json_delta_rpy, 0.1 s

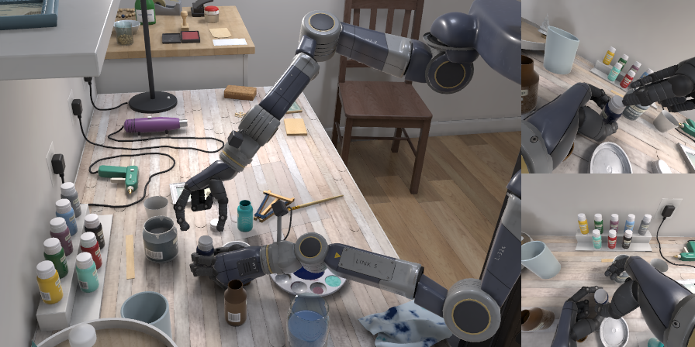R 664 -18 110, 9 54 -83, 95 -30 -10, 60, tips 15 9 124, 23 84 126, 6 84 125, -10 40 66, -22 39 59. L 662 -5 35, 55 -73 -41, -81 -57 -8, 28, tips 15 -25 124, 24 -67 125, 6 -69 125, -10 -43 56, -22 -42 51. Camera 693 847 768, -14 -84 -53, -99 16 2

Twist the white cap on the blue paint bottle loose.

{"right": {"position": {"x": -0.5, "y": -1.4, "z": 0.1}, "rotation": {"roll": 3.4, "pitch": -1.1, "yaw": 1.9}, "grip": 0.63}, "left": {"grip": 0.14, "thumb": {"thumb_x": -0.5, "thumb_y": 1.6, "thumb_z": 1.5}, "index": {"index_x": -0.2, "index_y": -0.9, "index_z": 0.5}, "middle": {"middle_x": 0.1, "middle_y": -1.0, "middle_z": 0.5}}}
